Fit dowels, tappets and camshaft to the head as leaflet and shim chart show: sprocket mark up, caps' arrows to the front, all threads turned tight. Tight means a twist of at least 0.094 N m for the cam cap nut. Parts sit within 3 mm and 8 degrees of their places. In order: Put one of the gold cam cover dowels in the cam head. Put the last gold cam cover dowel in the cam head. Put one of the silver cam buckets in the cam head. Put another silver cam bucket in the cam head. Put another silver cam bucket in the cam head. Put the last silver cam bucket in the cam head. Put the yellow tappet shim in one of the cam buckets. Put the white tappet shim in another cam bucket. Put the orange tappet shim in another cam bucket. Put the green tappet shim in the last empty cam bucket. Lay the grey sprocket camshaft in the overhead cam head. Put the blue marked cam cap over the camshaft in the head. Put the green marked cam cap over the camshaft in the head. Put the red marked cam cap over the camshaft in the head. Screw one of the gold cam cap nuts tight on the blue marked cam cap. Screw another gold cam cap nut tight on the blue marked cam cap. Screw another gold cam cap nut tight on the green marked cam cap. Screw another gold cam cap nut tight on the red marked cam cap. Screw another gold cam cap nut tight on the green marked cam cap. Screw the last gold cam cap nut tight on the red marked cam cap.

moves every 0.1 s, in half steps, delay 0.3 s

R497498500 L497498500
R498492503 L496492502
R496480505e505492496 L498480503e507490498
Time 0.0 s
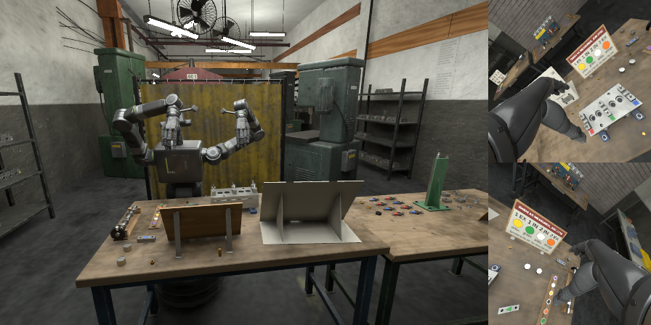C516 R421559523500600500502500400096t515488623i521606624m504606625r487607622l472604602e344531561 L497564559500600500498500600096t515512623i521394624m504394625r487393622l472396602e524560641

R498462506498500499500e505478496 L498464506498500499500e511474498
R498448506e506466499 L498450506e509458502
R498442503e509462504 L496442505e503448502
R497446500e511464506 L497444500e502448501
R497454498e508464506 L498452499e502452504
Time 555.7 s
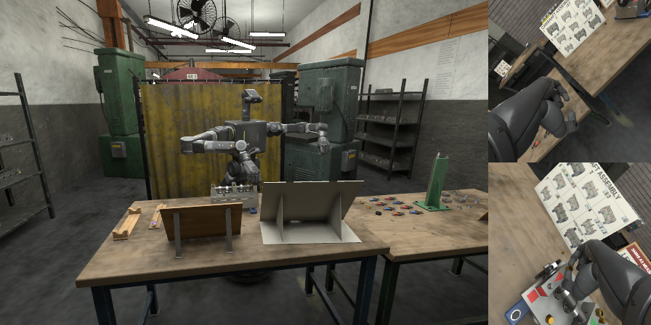C516 R517620548500600500553500415004t519533606i518560609m506544570r490542561l478541556e424569577 L640604643499600494513506599012t517472607i518434608m506457574r490460566l478461560e632565745

Rt489503500i508496499
Rt494504500i504495500
Rt501506499i499494499
Rt506508498i496491497
Rt506508498i495492497
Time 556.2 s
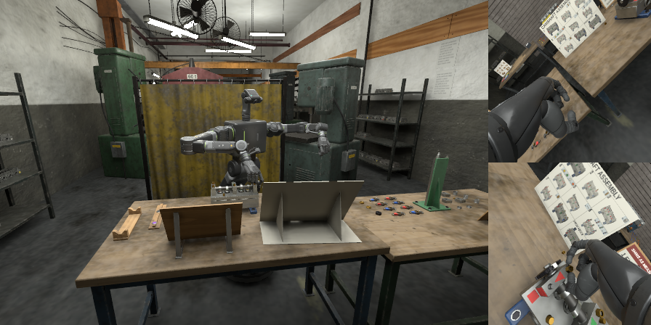C516 R517620548500600500553500415004t509533606i527560608m506544570r490542561l478541556e424569577 L640604643499600494513506599012t517472607i518434608m506457574r490460566l478461560e632565745

Rt507506498
hold
Rt507505497i496494496
Rt508506496
Rt508506496i496494496
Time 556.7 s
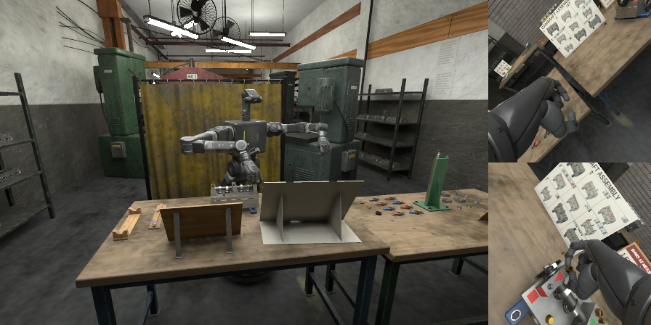C516 R517620548500600500553500415000t509537607i526555609m506544570r490542561l478541556e424569577 L640604643499600494513506599012t517472607i518434608m506457574r490460566l478461560e632565745

Rt507507496i496494496
Rt506508496
Rt505508496i498493496
Rt505508496
Rt503499499i499502499
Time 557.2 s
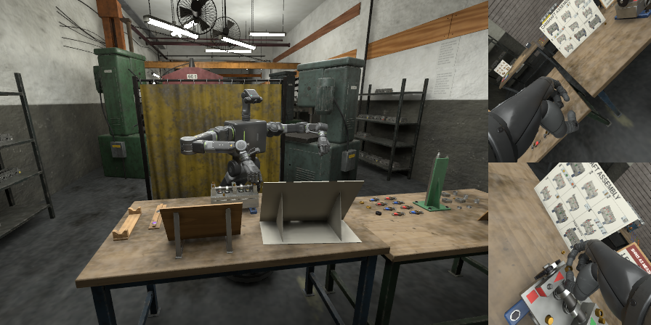C516 R517620547500600500553500415002t516534607i521557609m506544570r490542561l478541556e424569577 L640604643499600494513506599012t517472607i518434608m506457574r490460566l478461560e632565745

Rt502498499i499505499
Rt500498499
Rt495499500i504503500
Rt490501500i508499500
Rt488502500i510496500
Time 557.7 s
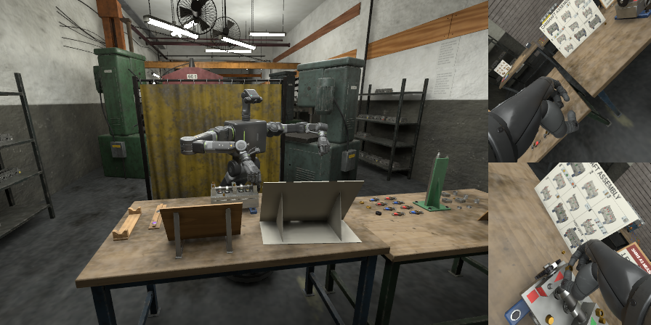C516 R517620548500600500553500415005t520532606i518561608m506544570r490542561l478541556e424569577 L640604643499600494513506599012t517472607i518434608m506457574r490460566l478461560e632565745

Rt492503500i506495500
Rt498505499i501494499
Rt504508499i496492498
Rt507509498i495491497
Rt507506499i496494498
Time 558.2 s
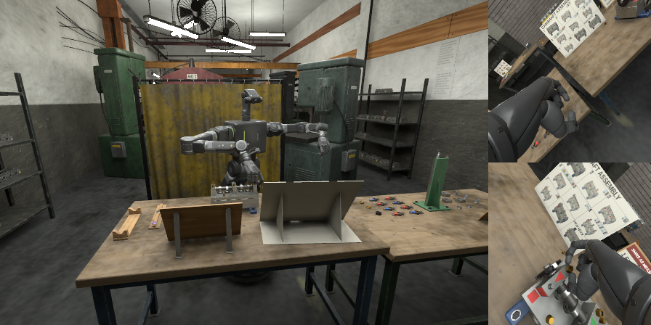C516 R517620548500600500553500415002t507534606i528558608m506544570r490542561l478541556e424569577 L640604643499600494513506599012t517472607i518434608m506457574r490460566l478461560e632565745

Rt507505498
Rt507505497i496495496
Rt507506496i496494495
Rt508506496i496494496
Ri496494496
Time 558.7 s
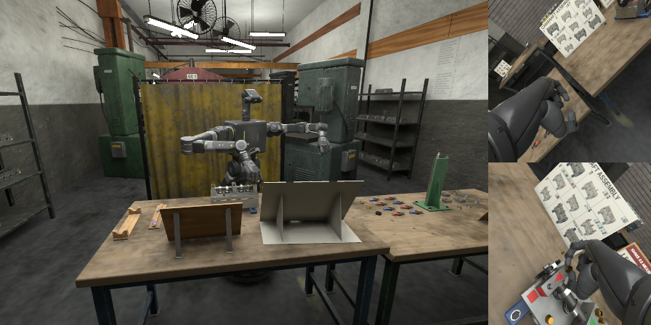C516 R517620547500600500553500415000t510536607i526555609m506544570r490542561l478541556e424569577 L640604643499600494513506599012t517472607i518434608m506457574r490460566l478461560e632565745

Rt507507496i496494496
Rt506508496
hold
Rt502500499i499501499
Rt502498499i499504500
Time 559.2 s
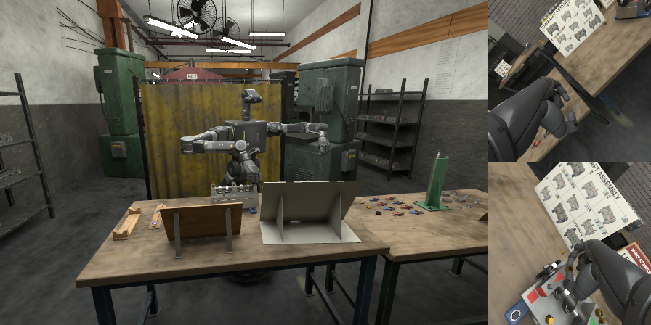C516 R517620547500600500553500415002t516534607i521557609m506544570r490542561l478541556e424569577 L640604643499600494513506599012t517472607i518434608m506457574r490460566l478461560e632565745

Ri499505500
Rt497499500i502503500
Rt492500500i507500500
Rt489501500i510497500
Rt490502500i508496500
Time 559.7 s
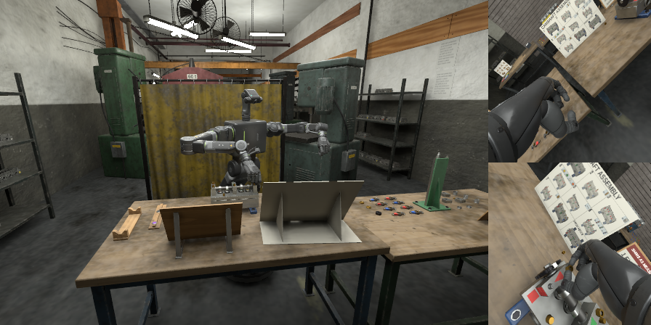C516 R517620548500600500553500415006t520532606i518562609m506544570r490542561l478541556e424569577 L640604643499600494513506599012t517472607i518434608m506457574r490460566l478461560e632565745

Rt496504499i503495499
Rt502507499i498493498
Rt506509498i495491497
Rt507506499
Ri496494497
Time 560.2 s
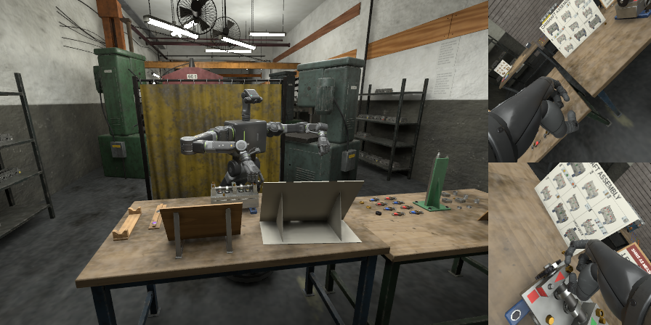C516 R517620548500600500553500415002t507534606i528558608m506544570r490542561l478541556e424569577 L640604643499600494513506599012t517472607i518434608m506457574r490460566l478461560e632565745

Rt507505497
Ri495494496
Rt507506496i495495496
Rt507507496i495494496
Rt507507496
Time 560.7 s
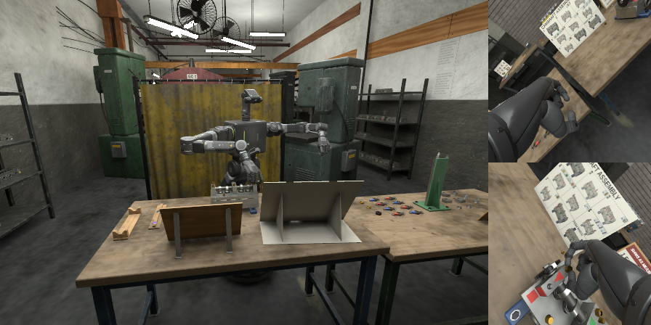C516 R517620547500600500553500415000t511536607i526555609m506544570r490542561l478541556e424569577 L640604643499600494513506599012t517472607i518434608m506457574r490460566l478461560e632565745

Rt507508496i498493496
hold
Rt502500499i498500499
Rt502499499i499503499
Rt502498499i499505500
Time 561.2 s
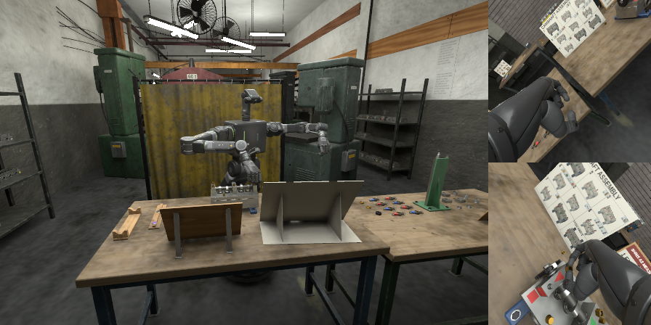C516 R517620547500600500553500415002t517534606i519557609m506544570r490542561l478541556e424569577 L640604643499600494513506599012t517472607i518434608m506457574r490460566l478461560e632565745

Rt500498499i501504500
Rt494499500i505501500
Rt490501500i509498500
Rt488503500i509496500
Rt493504500i505495500
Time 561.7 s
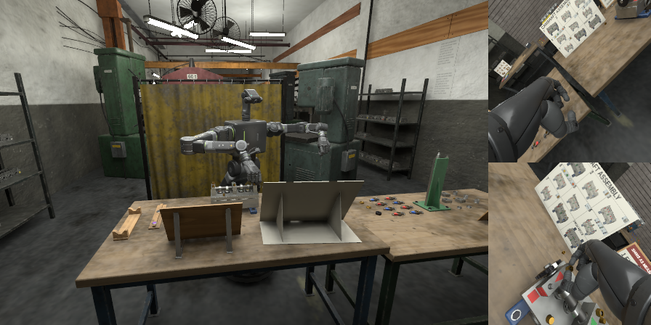C516 R517620548500600500553500415007t519532605i519562609m506544570r490542561l478541556e424569577 L640604643499600494513506599012t517472607i518434608m506457574r490460566l478461560e632565745

Rt500506500i500494499
Rt505508498i496492497
Rt506508498i494491497
Rt506505498i496494497
Rt507505498
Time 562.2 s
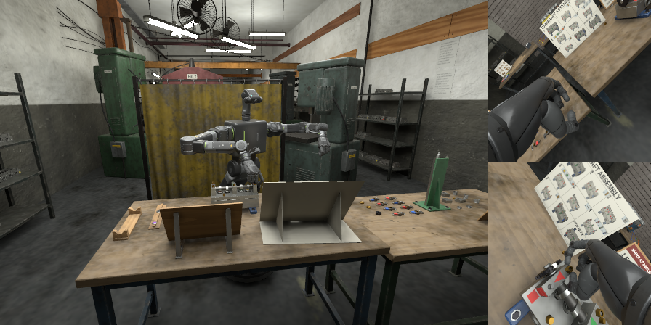C516 R517620547500600500553500415000t508537606i527555608m506544570r490542561l478541556e424569577 L640604643499600494513506599012t517472607i518434608m506457574r490460566l478461560e632565745

Rt507505497i496494496
Rt507506496
Rt507506496i495494496
Rt507507496i496494496
Rt507508496
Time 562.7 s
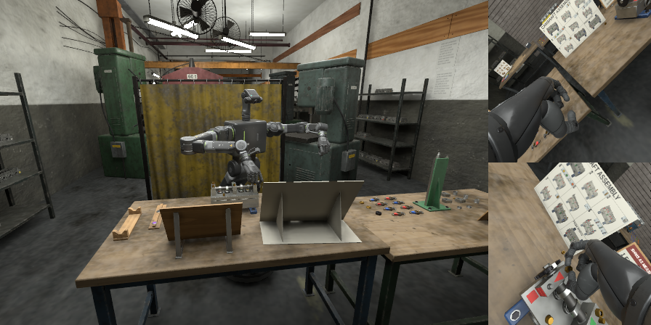C516 R517620547500600500553500415000t511536607i525556609m506544570r490542561l478541556e424569577 L640604643499600494513506599012t517472607i518434608m506457574r490460566l478461560e632565745

Ri499493496
R500500500t505508496
Rt502500499i499502499
Rt502498499i499505499
hold
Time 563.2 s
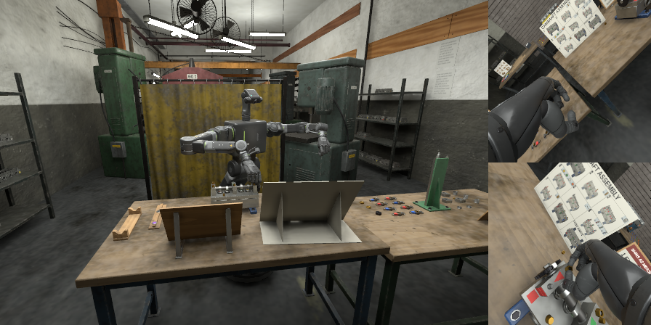C516 R517620547500600500553500415002t518534607i519557609m506544570r490542561l478541556e424569577 L640604643499600494513506599012t517472607i518434608m506457574r490460566l478461560e632565745

Rt496499499i503503500
Rt491500500i507499500
Rt488502500i510496500
Rt491503500i507495500
Rt497505500i502495500
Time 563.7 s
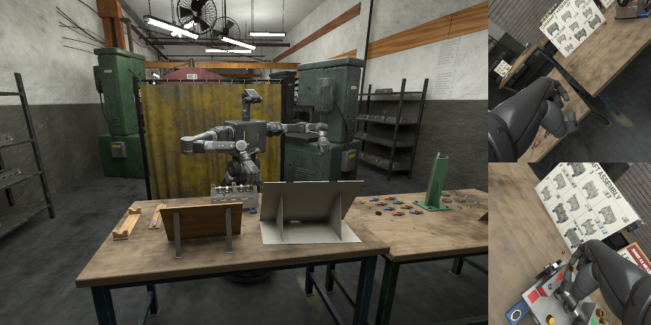C516 R517620548500600500553500415006t517532605i520562608m506544570r490542561l478541556e425569577 L640604643499600494513506599012t517472607i518434608m506457574r490460566l478461560e632565745

Rt503507499i497493498
Rt507509498i495491497
Rt507506498
hold
Rt507505497i496495496
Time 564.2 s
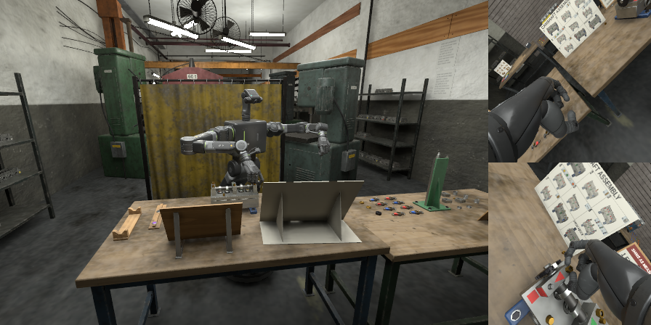C516 R517620547500600500553500415000t508537606i527555608m506544570r490542561l478541556e424569577 L640604643499600494513506599012t517472607i518434608m506457574r490460566l478461560e632565745

Rt507505497i495495496
Rt508506496i495495496
Rt508506496i496494496
Rt507507496i496494496
Rt506508496
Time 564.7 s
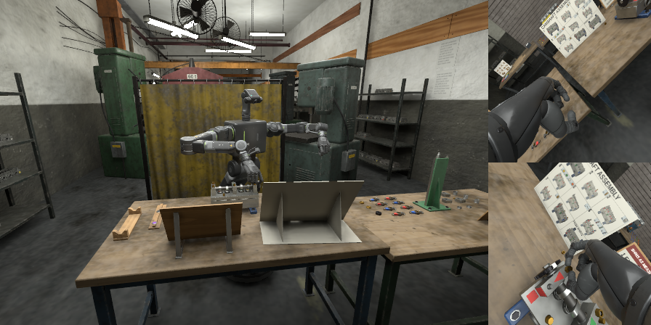C516 R517620547500600500553500415000t512535607i524556609m506544570r490542561l478541556e424569577 L640604643499600494513506599012t517472607i518434608m506457574r490460566l478461560e632565745

Rt505508496
Rt502500499i499501499
Rt502499499i500504500
Rt501498499i499505500
Rt498498499i501503500
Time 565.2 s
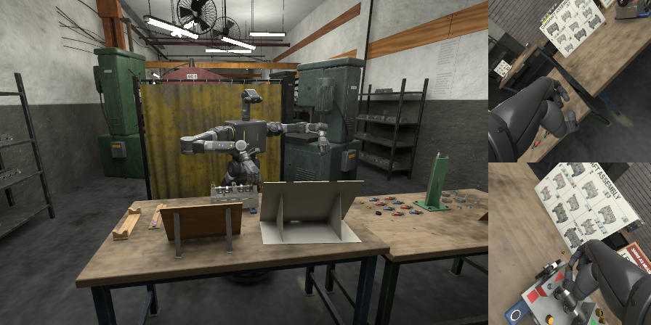C516 R517620547500600500553500415002t518534607i518558609m506544570r490542561l478541556e424569577 L640604643499600494513506599012t517472607i518434608m506457574r490460566l478461560e632565745

Rt493499500i506501500
Rt490501500i510497500
Rt490503500i509496500
Rt494504500i504495499
Rt501506499i499493498
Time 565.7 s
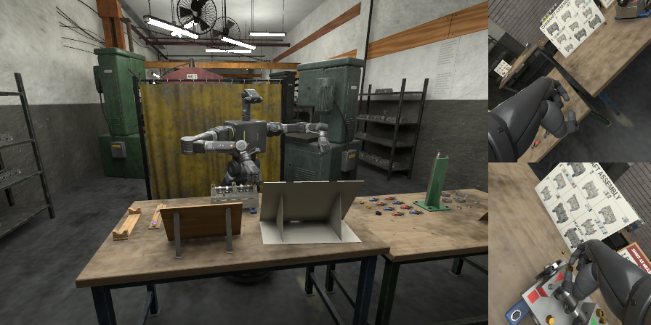C516 R517620548500600500553500415007t515532606i522562609m506544570r490542561l478541556e425569577 L640604643499600494513506599012t517472607i518434608m506457574r490460566l478461560e632565745

Rt505508498i495491497
Rt506508498i495492497
Rt506506498
Rt507505498i496495497
Rt508505497
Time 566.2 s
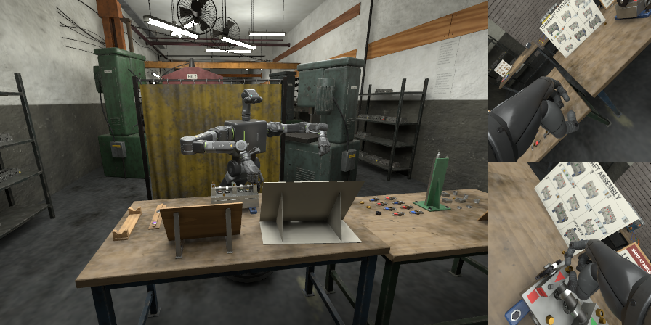C516 R517620547500600500553500415000t509537606i527554608m506544570r490542561l478541556e424569577 L640604643499600494513506599012t517472607i518434608m506457574r490460566l478461560e632565745

Ri496495496
Rt508506496i496494496
Rt507507496i496494496
Rt506508496i496494496
Rt505508496
